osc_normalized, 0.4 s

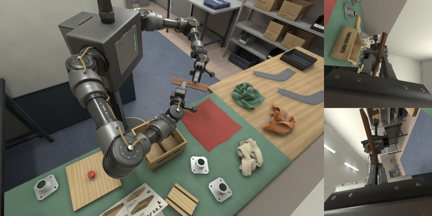R 444 -15 1084, 0 100 1, 0 1 -100, 5. L 495 20 1084, 0 -100 0, 0 0 100, 28. Base. Camera 510 -648 1639, -18 62 -77, 95 31 4

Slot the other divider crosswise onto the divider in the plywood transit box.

[0.000, 0.000, 0.000, 0.000, 0.000, 0.000, 1.00, -0.001, -0.025, -0.001, 0.000, 0.000, 0.000, 1.00, 0.000, 0.000, 0.000]
